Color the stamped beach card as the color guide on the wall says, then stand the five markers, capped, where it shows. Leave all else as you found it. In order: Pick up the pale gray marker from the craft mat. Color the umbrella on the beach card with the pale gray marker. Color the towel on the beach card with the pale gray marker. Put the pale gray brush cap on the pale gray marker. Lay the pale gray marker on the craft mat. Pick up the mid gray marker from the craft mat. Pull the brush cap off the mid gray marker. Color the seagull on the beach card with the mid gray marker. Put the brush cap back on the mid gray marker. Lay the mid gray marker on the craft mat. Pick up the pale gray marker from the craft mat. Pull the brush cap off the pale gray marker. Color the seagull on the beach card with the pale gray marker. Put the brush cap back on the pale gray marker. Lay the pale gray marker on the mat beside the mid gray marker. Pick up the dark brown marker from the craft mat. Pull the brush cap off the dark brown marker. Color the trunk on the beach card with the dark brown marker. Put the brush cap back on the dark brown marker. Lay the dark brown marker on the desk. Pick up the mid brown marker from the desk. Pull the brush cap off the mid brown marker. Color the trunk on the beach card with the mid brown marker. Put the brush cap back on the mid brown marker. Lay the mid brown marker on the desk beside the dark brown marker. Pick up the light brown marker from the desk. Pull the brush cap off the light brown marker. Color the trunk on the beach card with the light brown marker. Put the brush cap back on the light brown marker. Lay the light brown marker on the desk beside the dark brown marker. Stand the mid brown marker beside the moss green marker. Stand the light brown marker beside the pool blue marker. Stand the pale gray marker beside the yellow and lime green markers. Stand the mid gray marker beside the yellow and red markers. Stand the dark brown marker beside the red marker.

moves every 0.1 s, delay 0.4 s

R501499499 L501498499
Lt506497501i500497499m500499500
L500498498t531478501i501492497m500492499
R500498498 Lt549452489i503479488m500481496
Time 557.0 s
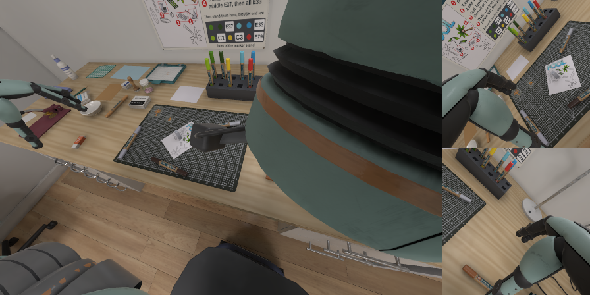C556 R518553283500600500538500593080t513490603i518589604m503590605e582498251 L413543299501600500462500407081t513510603i518411604m503411605e363540232 E523537

Lt544430472i504473481m500470487
Lt511423460i504477481m500471483
Lt489444468i502486486m500484489
Li501496495m500490491
Li500501501m500496497
Lt495497499i499516509m500507505
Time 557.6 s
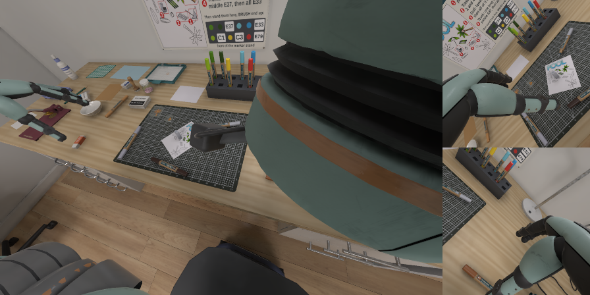C556 R518553283500600500538500593080t513490603i518589604m503590605e582498251 L413543299501600500462500407072t552483601i519398598m503398603e363540232 E523537

Lt500501501i498535509m501530513
Lt501503502i498543501m501548509
Lt502503502i499533493m501545498
Lt504503502
Lt503502500
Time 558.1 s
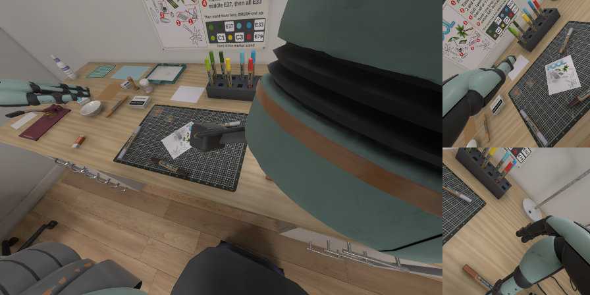C556 R518553283500600500538500593080t513490603i518589604m503590605e582498251 L413543299501600500462500407023t551415564i522386589m503374589e363540232 E523537

Lt502502501m500504498
hold
hold
Ri501500500
Rm501500500
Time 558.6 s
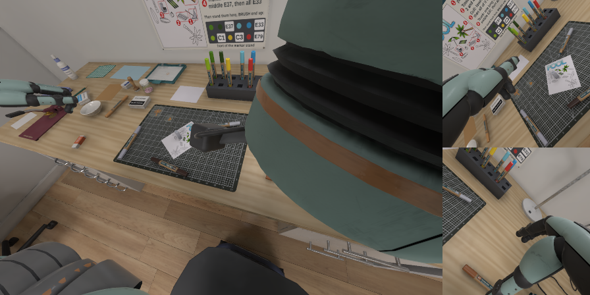C556 R518553283500600500538500593080t513490603i518589604m503590605e582498251 L413543299501600500462500407000t554419567i520432588m504428594e363540232 E523537

Ri502500500m502500500
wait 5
B499503501
B498512502
L499499499 B496523504
B493534506
B491543508
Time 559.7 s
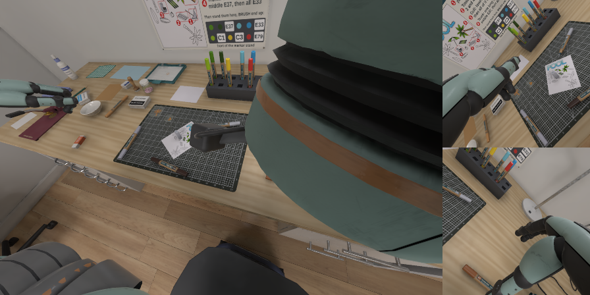C556 R518553283500600500538500593080t513490603i520589604m505590605e582498251 L413543299501600500462500407000t554420567i520432588m504430593e363540232 E523537

B489551510
B488557511
B488561512
B487562512
B487561512
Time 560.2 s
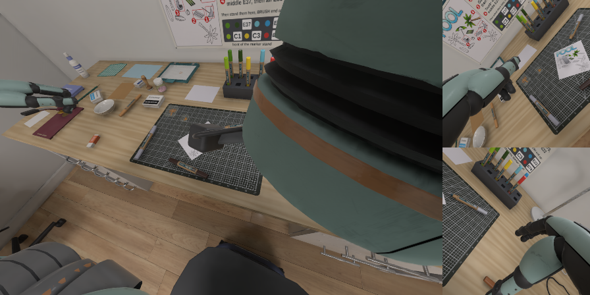C556 R518553283500600500538500593080t513490603i520589604m505590605e585498250 L412543299501600500463500407000t554420567i520432588m504430593e366540232 E523537

B488558511
B489554510
B490547509
B492538507
B495528505
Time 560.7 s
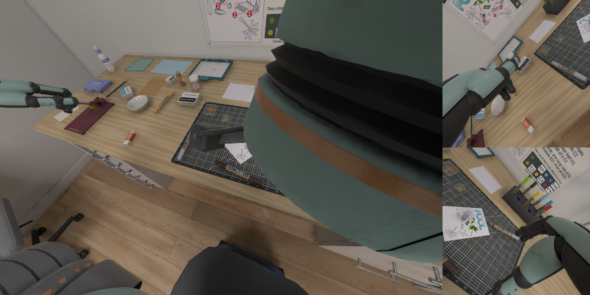C556 R518553283500600500538500593080t513490603i520589604m505590605e582498251 L413544299501600500462500407000t554420567i520432588m504430593e364540232 E523537

B497517504
hold
hold
hold
hold
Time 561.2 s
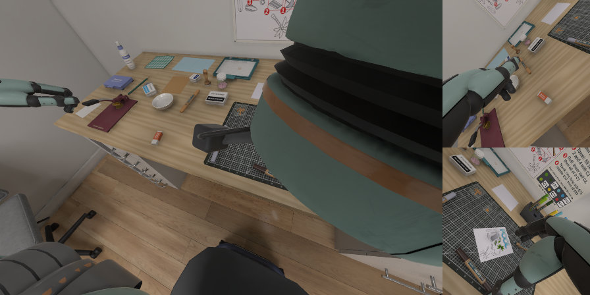C556 R519553283500600500538500593080t513490603i520589604m505590605e584498251 L414544299501600500462501407000t554420567i520432588m504430593e365540232 E523537

hold
hold
hold
hold
E497498
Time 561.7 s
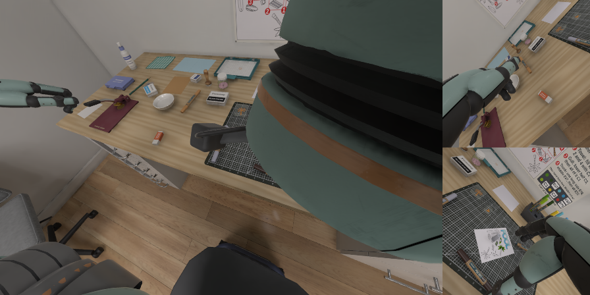C556 R518553283500600500538500593080t513490603i520589604m505590605e582498251 L413543299500600500462500407000t554420567i520432588m504430593e363540232 E523537

E479487
E450469
E425453
E417448
E432458
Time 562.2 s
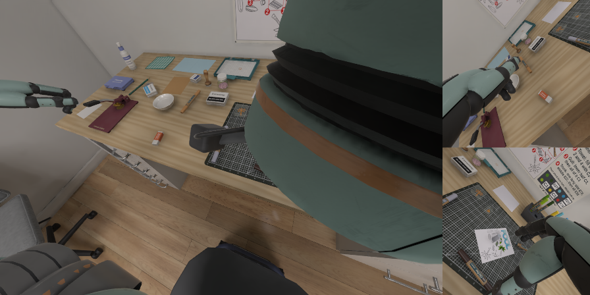C556 R517553283500600500537500593080t513490603i520589604m505590605e582498252 L412543299501600500463500407000t554420567i520432588m504430593e363540231 E523537

hold
hold
hold
hold
hold
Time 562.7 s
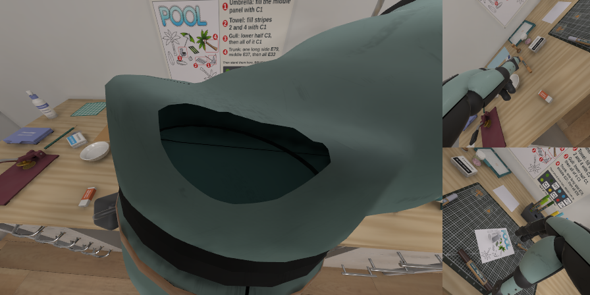C545 R497557283500600500504500600080t513490603i520589604m505590605e569502275 L393547262501600500497500400000t554420567i520432588m504430593e370544182 E502524

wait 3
R500500498498501501500
R499503496495502503500e501502501
R499506493492504505500e503502501
R498509490488507507500e504504502
R496511487483510510500e506506503
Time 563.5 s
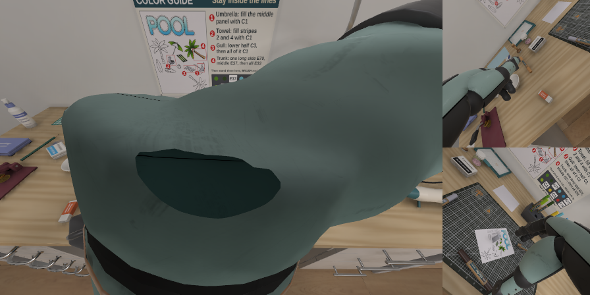C544 R495558282500600499500501600080t513490603i520589604m505590605e567502277 L392548258501600500500500400000t554420567i520432588m504430593e371544177 E500523

R493511484479513512500e507506503
R491509481475516514500e508507503
R488506479471520516500e510510504
R484502478467526517500e511510504
R480496479463532518500e511511504
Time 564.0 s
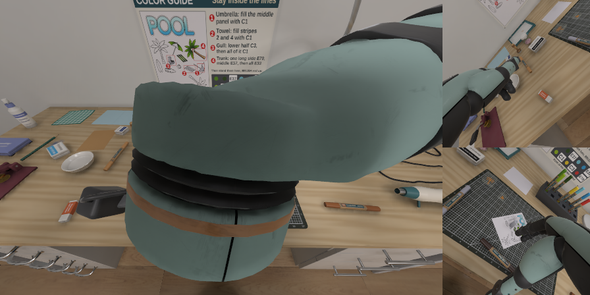C544 R493563277485596477512525596080t513490603i520589604m505590605e569504278 L392548258501600500500500400000t554420567i520432588m504430593e371545177 E500523

R477488483458537518500e512511503
R475480492454542517500e514512503
R473474504450547516500e514513503
R475471518447550515500e514513502
R479471534443553513500e515514502
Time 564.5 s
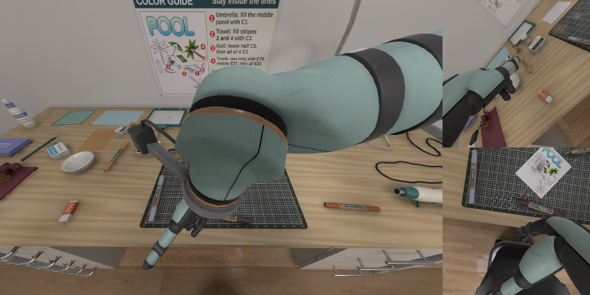C544 R482564264438558447533580550080t513490603i520589604m505590605e574508280 L392548258501600500500500400000t554420567i520432588m504430593e371545177 E500523

R486474551440555511500e514515502
R496482563439555511500e515516502 Le499500501
R508494571438555511500e516516502
R520506574438555510500
R532518574439554510500
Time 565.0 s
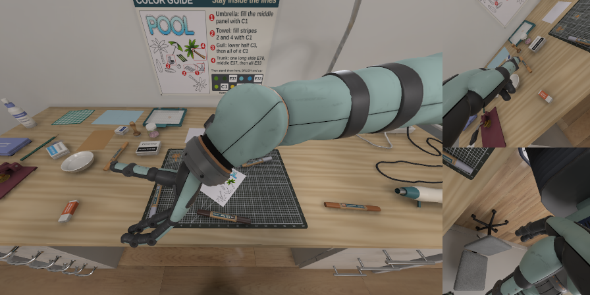C544 R466548276400503505499577436080t513490603i520589604m505590605e581514280 L392548258501600500500500400000t554420567i520432588m504430593e371544177 E500523

R541529566442553511500
R549537556446552511500
R553542543450550510500
R553544531455547508500
R552543519461544506500
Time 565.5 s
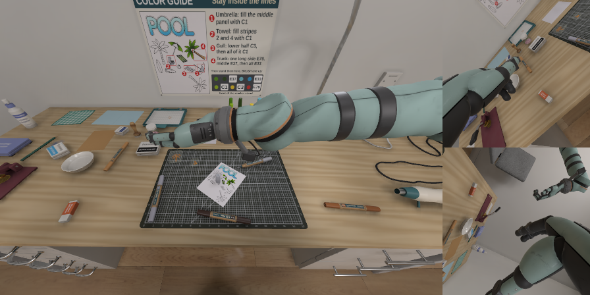C544 R477552318446543572416480449080t513490603i520589604m505590605e588520280 L392548258501600500500500400000t554420567i520432588m504430593e371545177 E500523

R549540509466540505500
R543535502471536504500e506508499
R537529498476531502500e504508500
R530523495480524501500e503506500
R523517494485518500500
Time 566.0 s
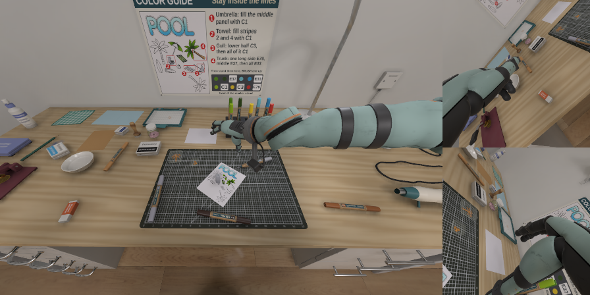C544 R504576336487589543421465550080t513490603i520589604m505590605e595526279 L392548258501600500500500400000t554420567i520432588m504430593e371545177 E500523

R516511494490513499500
R509505496495508500500
R504501498498503500500
hold
hold
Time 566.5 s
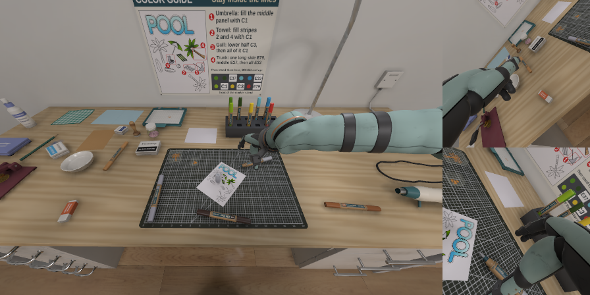C544 R523592333496600503463496593080t513490603i520589604m505590605e598528277 L392547258501600500500500400000t554420567i520432588m504430593e371544177 E500523

hold
hold
R501497498
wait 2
R501498499
hold
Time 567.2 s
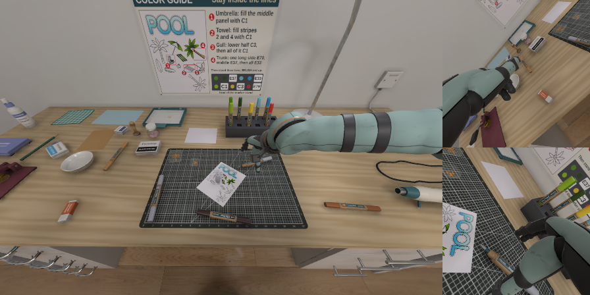C544 R525593333497600500468499595080t513490603i520589604m505590605e598528277 L392547258501600500500500400000t554420567i520432588m504430593e371544177 E500523

hold
L500499500
L500500505501502503500
L499501515503505508500
L498501526504507513500
L499500537506510519500e489497536
L502496546509513526500e488499546
L507489553511515533500e491491552
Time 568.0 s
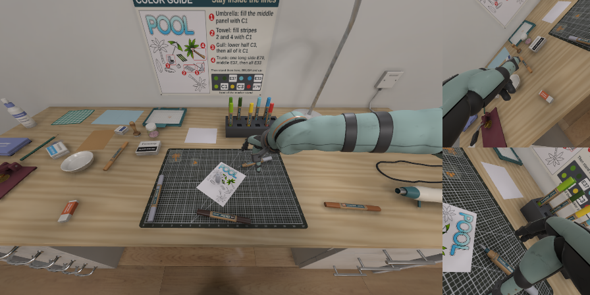C544 R525593332497600500468499595080t513490603i520589604m505590605e598528277 L391548258500600501500501400000t554420567i520432588m504430593e371545178 E500523

L513478558514517540500e496483556
L520466558517518546500e502477555
L529454555519518551500e508469552
L538445548520517555500e514462546
L545439538521516559500e520456537
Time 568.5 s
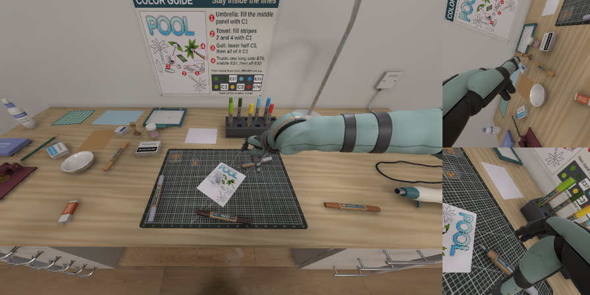C544 R525593333497600500468499595080t513490603i520589604m505590605e598528277 L390547282460590517476508403000t554420567i520432588m504430593e366542198 E500523

L550440527521513561500e525455528
L552445516519510561500e527456519
L549452507518506559500e527459509
R500498499 L544461501516503554500e526463502
L537470496514501546500e524470497
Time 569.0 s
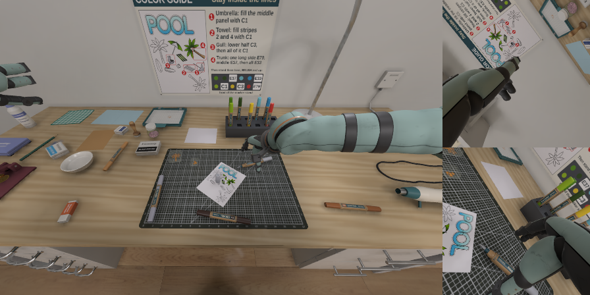C544 R525593332497600500468499595080t513490603i520589604m505590605e598528277 L405520312418511557443495418000t554420567i520432588m504430593e371524224 E500523

L530477494511500537500e520476496
L521484494508499527500e515483496
L512490495505499516500e510489498
L505496497502500506500e505496501
L501498499501500501500e503498502
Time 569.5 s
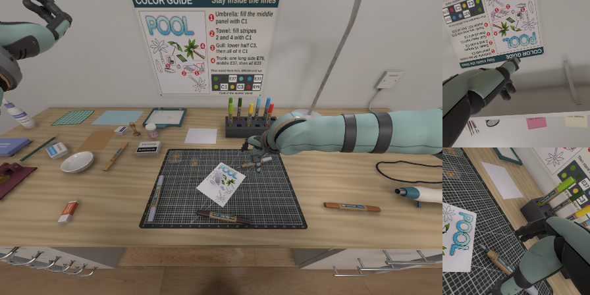C544 R525593332497600500468499595080t513490603i520589604m505590605e598528277 L431493317463423552458464417000t554420567i520432588m504430593e385503228 E500523

hold
hold
hold
hold
L500498498
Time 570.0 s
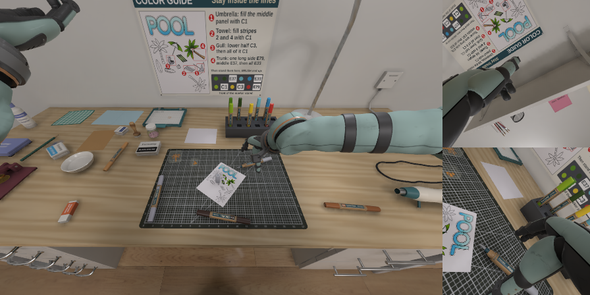C544 R525593332496600500468499595080t513490603i520589604m505590605e598528277 L438489315485412545469461413000t554420567i520432588m504430593e389498226 E500523

L500497497
hold
hold
L500498498
hold
hold
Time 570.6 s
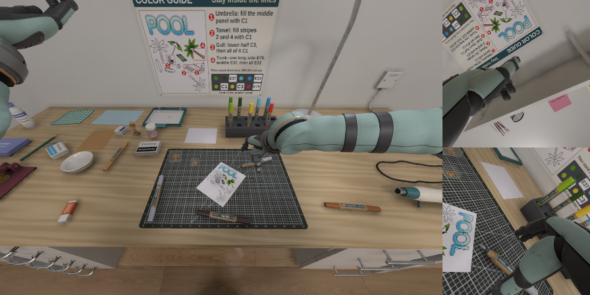C544 R525593332496600500468499595080t513490603i520589604m505590605e598528277 L438488315485412545469461413000t554420567i520432588m504430593e389498226 E500523

L498497498501500501500
L491495498502498502500
L482493497503495504500
L474491497505493506500e489510494
L468491497506491508500e486514493
L464494497506489509500e482521494
L463500499506488510500e480528498
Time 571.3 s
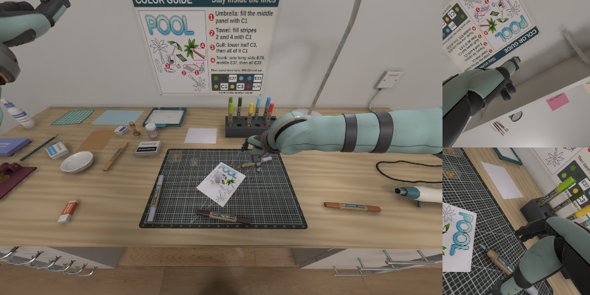C544 R525593332496600500468499595080t513490603i520589604m505590605e598528277 L435487314486411543472462412000t554420567i520432588m504430593e387500225 E500523

L467506502505488512500e479533503
L475513506504488515500e480538509
L489521511503490517500
L508528517501493519500e486547528
L525532522502495521500e493543537
